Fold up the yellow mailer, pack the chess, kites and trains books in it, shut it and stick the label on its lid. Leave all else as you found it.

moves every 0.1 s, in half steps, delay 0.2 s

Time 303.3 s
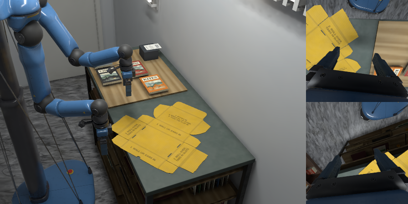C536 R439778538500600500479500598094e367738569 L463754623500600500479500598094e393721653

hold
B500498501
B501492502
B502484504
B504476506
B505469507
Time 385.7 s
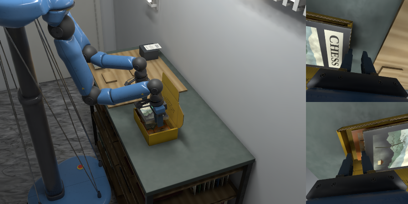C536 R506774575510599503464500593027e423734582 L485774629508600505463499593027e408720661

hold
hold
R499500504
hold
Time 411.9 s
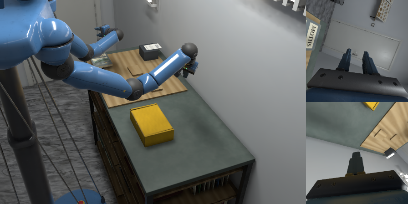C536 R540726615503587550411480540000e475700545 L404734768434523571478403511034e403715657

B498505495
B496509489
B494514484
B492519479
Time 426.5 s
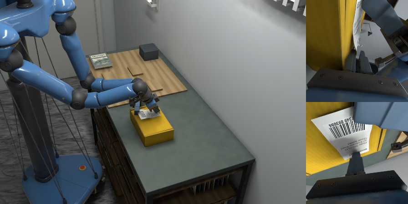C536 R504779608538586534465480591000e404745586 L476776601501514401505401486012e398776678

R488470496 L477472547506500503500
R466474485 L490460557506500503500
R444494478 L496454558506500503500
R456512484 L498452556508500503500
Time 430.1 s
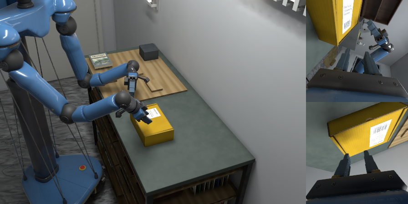C536 R492763573547579540465476590040e395753568 L468762621501523403509403478040e393777682

hold
hold
hold
hold
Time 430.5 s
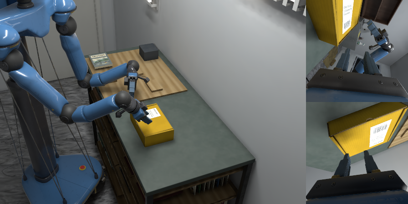C536 R492763573547579540465476590040e395753568 L468762621501523403509403478040e393777682

done
